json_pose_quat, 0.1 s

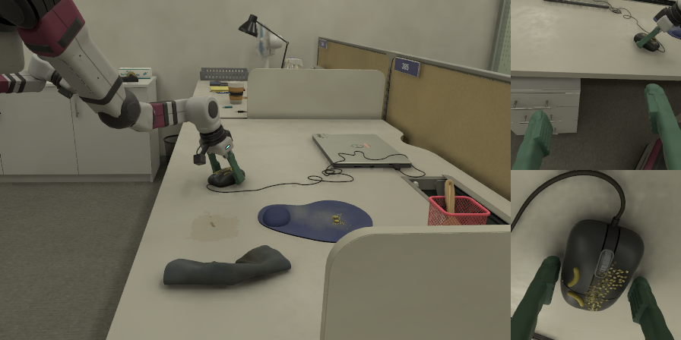R 584 -167 20, 40 -2 -92, 5 100 0, 76. L 494 308 173, 49 -71 -50, -63 -69 36, 100. Camera -264 -992 435, 72 62 -32, 65 -76 2
{"right": {"position": [0.584, -0.167, 0.020], "rotation": [0.206, 0.022, 0.978, -0.006], "gripper": 0.076}, "left": {"position": [0.494, 0.308, 0.173], "rotation": [0.321, 0.836, -0.228, 0.382], "gripper": 0.100}}

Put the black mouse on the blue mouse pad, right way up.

{"right": {"gripper": 0.054}}
